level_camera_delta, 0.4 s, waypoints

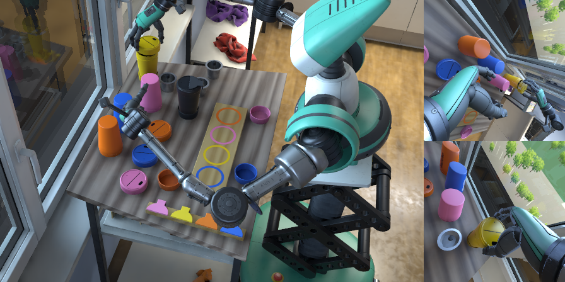R -160 1172 1575, 1 100 -1, -91 1 -42, 75, tips 15 4 125, 24 93 126, 6 94 125, -11 43 56, -22 42 51. L -166 1123 1241, 23 0 97, 49 -86 -12, 84, tips 15 3 124, 24 -97 125, 6 -97 125, -10 -40 66, -22 -39 60. Base. Camera 1333, 4 72 69, 100 -5 0

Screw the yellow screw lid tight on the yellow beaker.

R492505503501501501486t504556485i497469498m500470494r501499500l501500500 L500500501500500500501t500500500i500500500m500500500r500500500l500500500
